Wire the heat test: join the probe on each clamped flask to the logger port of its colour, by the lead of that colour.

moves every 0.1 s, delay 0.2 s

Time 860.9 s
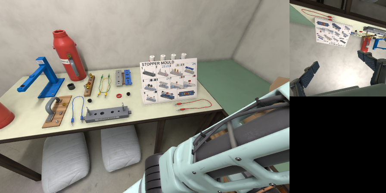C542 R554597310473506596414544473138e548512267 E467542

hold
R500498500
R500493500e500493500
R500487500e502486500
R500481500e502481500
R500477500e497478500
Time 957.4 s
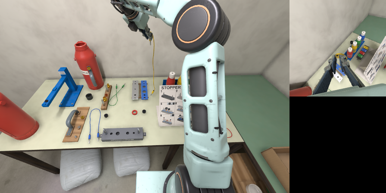C547 R501566426540572557582500443013e524524316 E500547

hold
hold
hold
hold
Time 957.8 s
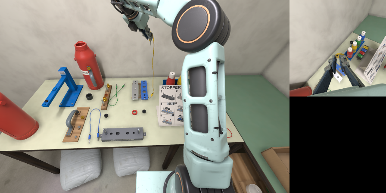C547 R501566426540572557582500443013e524524316 E500547

hold
hold
hold
hold
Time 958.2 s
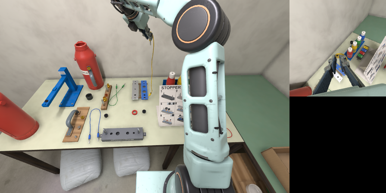C547 R501566426540572557582500443013e524524316 E500547

hold
hold
hold
hold
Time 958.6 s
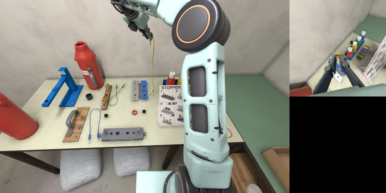C547 R501566426540572557582500443013e524524316 E500547

hold
hold
hold
hold
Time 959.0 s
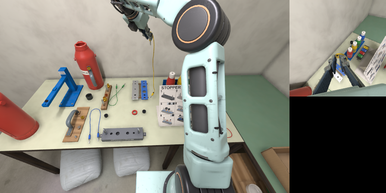C547 R501566426540572557582500443013e524524316 E500547

hold
hold
hold
hold
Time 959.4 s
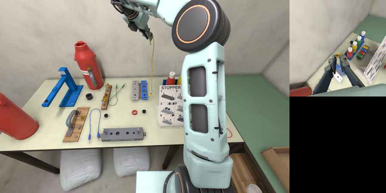C547 R501566426540572557582500443013e524524316 E500547

hold
hold
hold
hold
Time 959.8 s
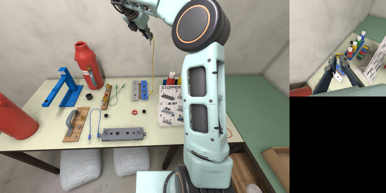C547 R501566426540572557582500443013e524524316 E500547

hold
hold
hold
hold
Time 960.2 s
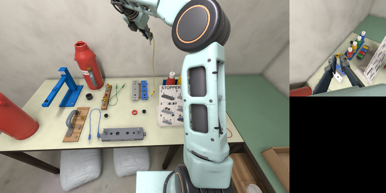C547 R501566426540572557582500443013e524524316 E500547

hold
hold
hold
hold
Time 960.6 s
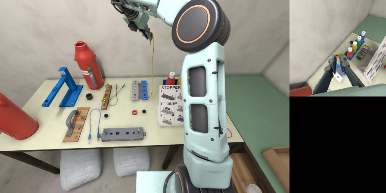C547 R501566426540572557582500443013e524524316 E500547

hold
hold
hold
hold
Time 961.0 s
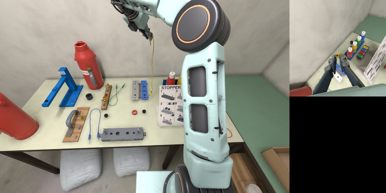C547 R501566426540572557582500443013e524524316 E500547

hold
hold
hold
hold
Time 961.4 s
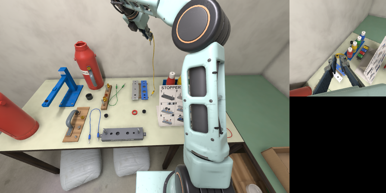C547 R501566426540572557582500443013e524524316 E500547

hold
hold
hold
hold
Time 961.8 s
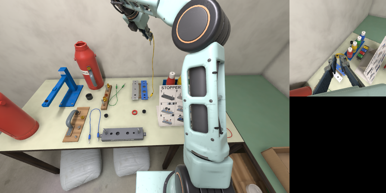C547 R501566426540572557582500443013e524524316 E500547

hold
hold
hold
hold
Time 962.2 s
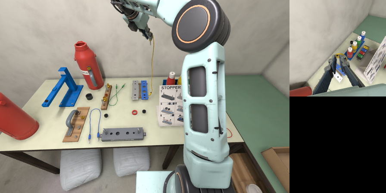C547 R501566426540572557582500443013e524524316 E500547

hold
hold
hold
hold
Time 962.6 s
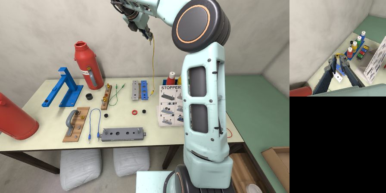C547 R501566426540572557582500443013e524524316 E500547

hold
hold
hold
hold
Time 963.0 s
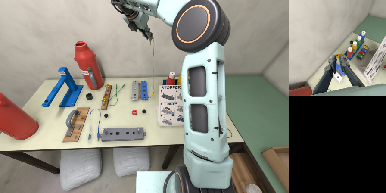C547 R501566426540572557582500443013e524524316 E500547

hold
hold
hold
hold
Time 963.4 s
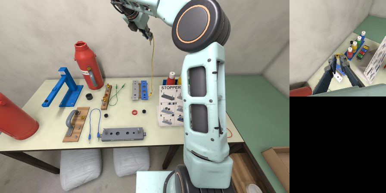C547 R501566426540572557582500443013e524524316 E500547

hold
hold
hold
hold
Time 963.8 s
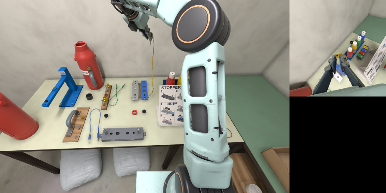C547 R501566426540572557582500443013e524524316 E500547

hold
hold
hold
hold
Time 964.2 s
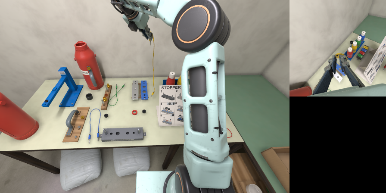C547 R501566426540572557582500443013e524524316 E500547

hold
hold
hold
hold
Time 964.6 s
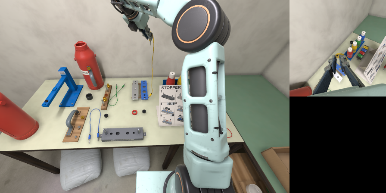C547 R501566426540572557582500443013e524524316 E500547

hold
hold
hold
hold
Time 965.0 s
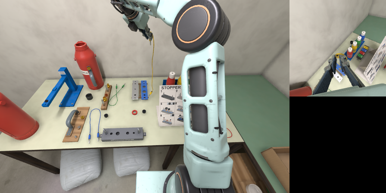C547 R501566426540572557582500443013e524524316 E500547

hold
hold
hold
hold
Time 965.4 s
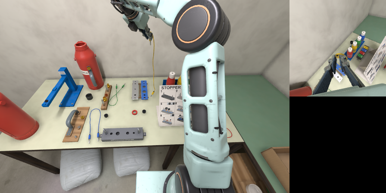C547 R501566426540572557582500443013e524524316 E500547

hold
hold
hold
hold
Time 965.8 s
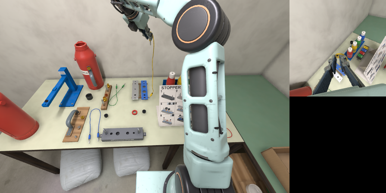C547 R501566426540572557582500443013e524524316 E500547

hold
hold
hold
hold
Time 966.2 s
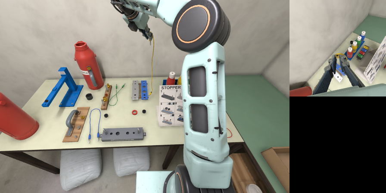C547 R501566426540572557582500443013e524524316 E500547

hold
hold
hold
hold
